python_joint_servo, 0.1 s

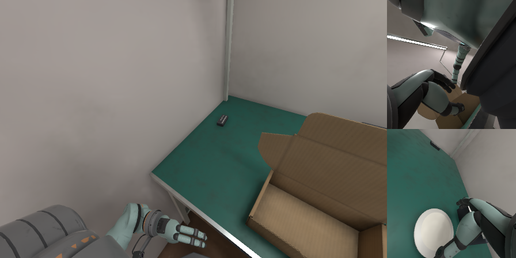R joints 101 55 -125 58 -19 39 103, 667 -287 834, 1 0 -100, 70 71 1, 81, tips 13 -28 91, 18 107 92, 3 107 93. L joints -33 12 2 132 143 -89 -69, 207 119 846, 28 -85 -44, -14 41 -90, 35, tips 12 -15 105, 18 -63 105, 3 -63 105. Torso joints 189. Base. Head 34 35. Camera 167 48 1312, 56 46 -69, 54 -83 -11
right.servo_j([1.766, 0.957, -2.173, 1.012, -0.339, 0.676, 1.796])
right.gripper.move(0.081)
right.move_thumb(0.013, -0.028, 0.091)
right.move_index(0.018, 0.107, 0.092)
right.move_middle(0.003, 0.107, 0.093)
left.servo_j([-0.579, 0.218, 0.038, 2.299, 2.496, -1.545, -1.204])
left.gripper.move(0.035)
left.move_thumb(0.012, -0.015, 0.105)
left.move_index(0.018, -0.063, 0.105)
left.move_middle(0.003, -0.063, 0.105)
torso.move(0.189)
base.move(0.000, 0.000, 0.000)
head.move(0.585, 0.603)

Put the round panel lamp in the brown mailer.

right.servo_j([1.754, 0.956, -2.170, 1.017, -0.337, 0.655, 1.793])
right.gripper.move(0.080)
right.move_thumb(0.013, -0.029, 0.092)
right.move_middle(0.003, 0.108, 0.093)
left.gripper.move(0.036)
left.move_thumb(0.013, -0.015, 0.104)
left.move_index(0.018, -0.064, 0.105)
head.move(0.584, 0.603)
